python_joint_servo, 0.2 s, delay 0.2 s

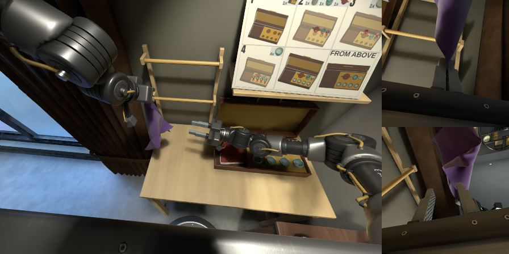R joints 61 32 -105 96 21 19 -118, 511 27 270, 16 99 3, -99 16 0, 40. L joints 134 24 -128 140 -59 -29 13, 515 194 425, 69 -7 -72, 10 99 0, 2. Torso joints 889. Base. Head 5 52. Camera 126 6 759, 62 5 -78, 8 -100 0
right.servo_j([1.071, 0.559, -1.832, 1.675, 0.364, 0.334, -2.059])
right.gripper.move(0.040)
left.servo_j([2.336, 0.419, -2.227, 2.438, -1.032, -0.503, 0.221])
left.gripper.move(0.002)
torso.move(0.889)
base.move(0.000, 0.000, 0.000)
head.move(0.079, 0.899)

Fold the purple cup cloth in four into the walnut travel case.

right.servo_j([1.021, 0.521, -1.828, 1.683, 0.393, 0.223, -2.111])
left.servo_j([2.336, 0.420, -2.227, 2.439, -1.032, -0.503, 0.220])
left.gripper.move(0.004)
head.move(0.078, 0.898)
